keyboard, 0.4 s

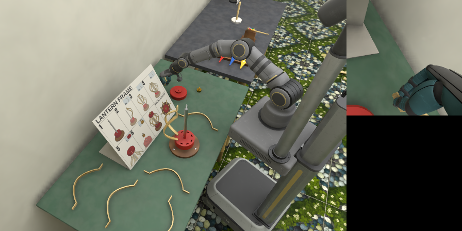R -43 1013 1086, 2 100 8, -97 0 24, 0, tips 14 34 103, 16 46 105, 4 42 105. Base. Camera 1066, 0 77 64, 100 0 0

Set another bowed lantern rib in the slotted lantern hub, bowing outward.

> d2 r16 s4 e4 j2
